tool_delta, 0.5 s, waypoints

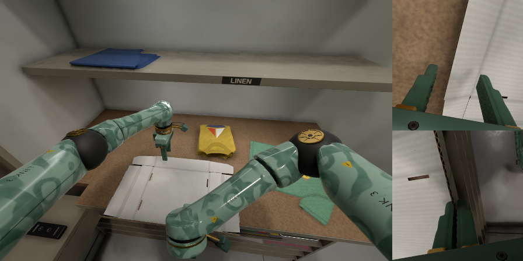R -12 542 165, 4 95 30, -11 30 -95, 2. L -134 528 462, -1 99 -14, -11 -14 -98, 51. Base. Head 6 40. Camera 582, 0 65 76, 100 0 0

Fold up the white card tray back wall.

R500500501499500500518 L500500500 B500500500
